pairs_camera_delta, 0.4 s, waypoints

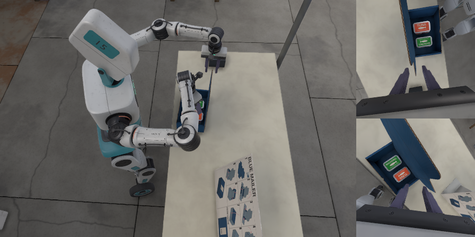R 95 -52 1354, 26 50 83, 58 60 -54, 47. L 190 -277 1456, 2 48 88, -99 -12 9, 45. Base. Camera 2208, -3 -48 -87

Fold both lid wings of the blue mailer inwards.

R: position x=+25 y=+17 z=-47 rotation rx=-3.7 ry=-18.4 rz=-16.9 grip=-2 | L: position x=+0 y=+0 z=+0 | base forward=+0 left=+0 turn_left=+0.0
